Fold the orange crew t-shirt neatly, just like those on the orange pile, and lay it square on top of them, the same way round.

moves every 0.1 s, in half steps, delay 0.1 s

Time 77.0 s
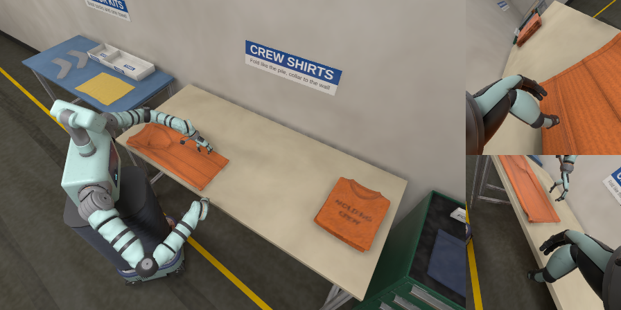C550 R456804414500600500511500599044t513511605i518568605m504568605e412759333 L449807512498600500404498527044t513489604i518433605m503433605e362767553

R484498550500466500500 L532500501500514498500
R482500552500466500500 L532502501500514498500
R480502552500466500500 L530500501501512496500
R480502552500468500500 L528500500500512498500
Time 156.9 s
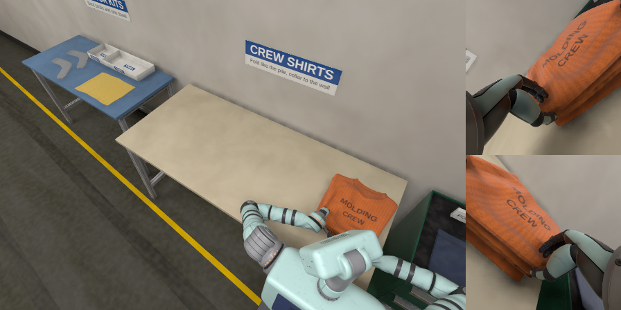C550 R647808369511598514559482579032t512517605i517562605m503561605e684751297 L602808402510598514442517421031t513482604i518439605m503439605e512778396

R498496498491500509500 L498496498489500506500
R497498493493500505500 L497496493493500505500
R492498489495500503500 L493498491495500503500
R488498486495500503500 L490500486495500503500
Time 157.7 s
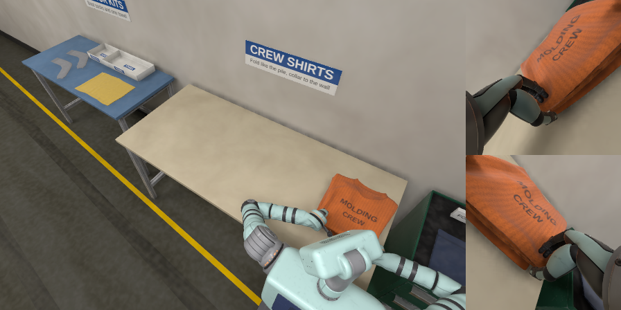C550 R644808364503600504559495580031t512518604i517561605m503561606e685749297 L599808398503600504441505419031t513482604i518439605m503439605e513777397

R488496484495500503500 L489498482495500503500
R488498484495500503500m500499499 L488498484495500503500
R488498484495500503500 L490498486495500503500
R490496486e501492504 L490496486
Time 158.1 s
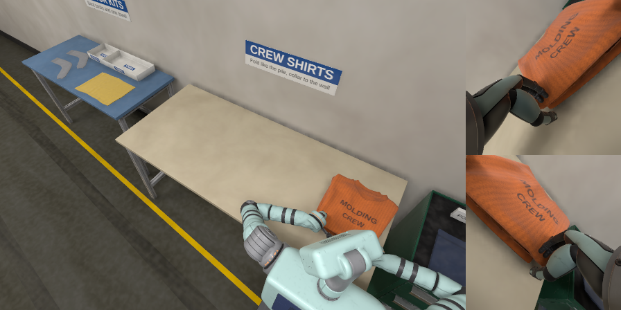C550 R641808361500600501560499580030t512518604i517561605m503561605e685749296 L597808394501600501441501419031t513482604i518439605m503439605e512778397

R492488489e501488504 L492486487
R492478489 L492478489
R494468489 L493470491
R493464491 L495464493
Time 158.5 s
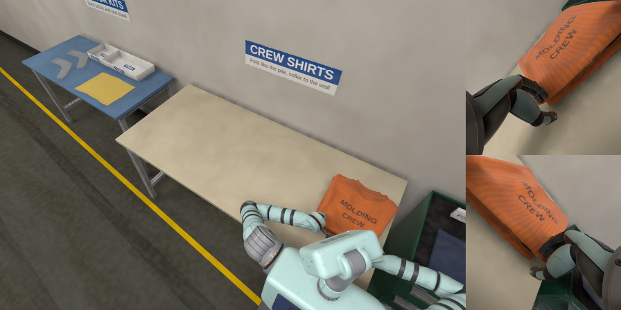C550 R640806359500600500559500580030t512518604i517561605m503560605e685747297 L595806392500600500441500419031t513482604i518439605m503439605e512778396

R497462495 L497462495
R498464500 L498464498
R498464500 L500464498
R500462500 L500462500e516480517
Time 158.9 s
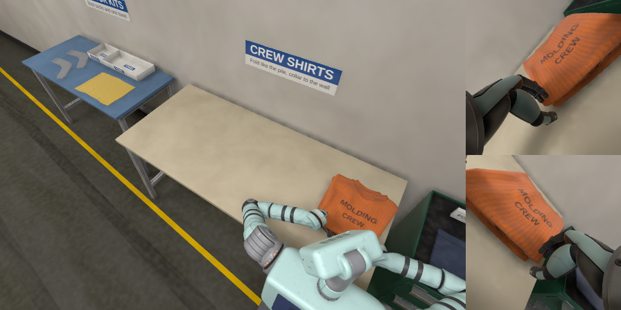C550 R639797358500600500559500580030t512518604i517561605m503560605e686743297 L595798391500600500441500419031t513482604i518439605m503439605e514777398

R502460502 L500460500
R502460502 L502460502
R502460502 L504458503
R503458505 L503458505
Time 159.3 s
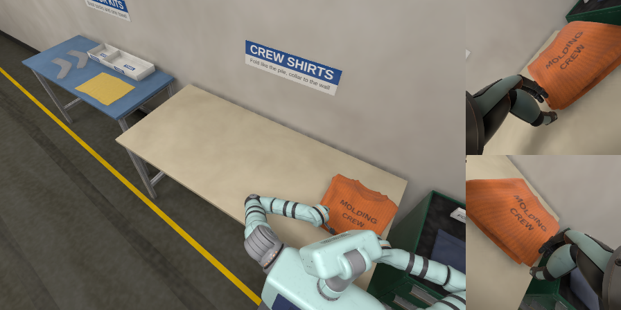C550 R639790359500600500559500580030t512518604i517561605m503560605e687737298 L595790392500600500441500419031t513482604i518439605m503439605e517772401

R505458507 L505458507
R505460507 L505460507
R504474503 L502474502
R500490500
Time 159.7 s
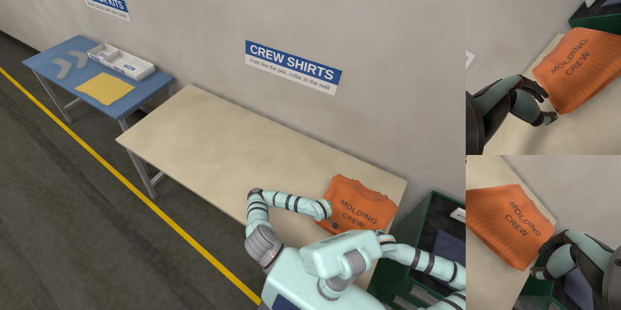C550 R641781360500600500559500580030t512518604i517561605m503560605e688730298 L596781394500600500441500419031t513482604i518439605m503439605e520766405

hold
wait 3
R498498500
R500500502
hold
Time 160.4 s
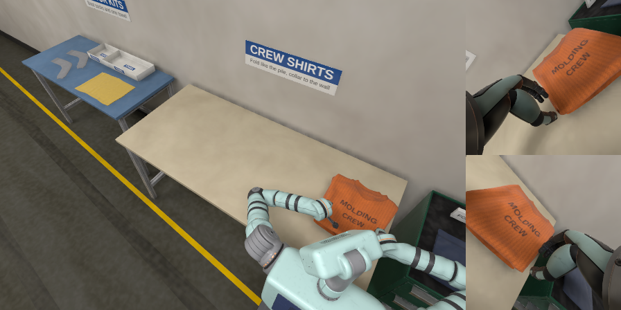C550 R641781361500600500559500580030t512518604i517561605m503560605e688729298 L596781393500600500441500419031t513482604i518439605m503439605e520765406

hold
hold
R504494501 L501492504
R511488506 L504488513
R519486511 L505486521
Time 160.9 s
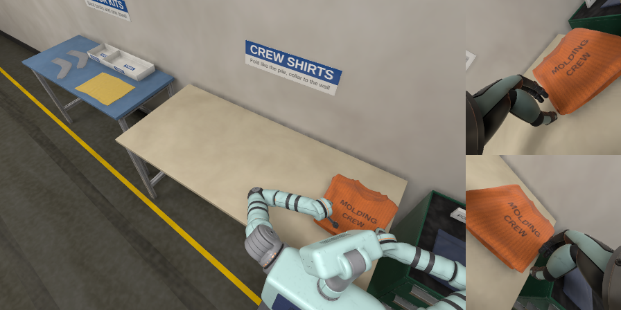C550 R642781361500600500559500580030t512518604i517561605m503560605e688730298 L597780394500600500441500419031t513482604i518439605m503439605e521765406

R526484516 L506482529
R531478519 L509480534e504500501
R535474522 L510476540e508498501
R541474524 L511472546e508492503
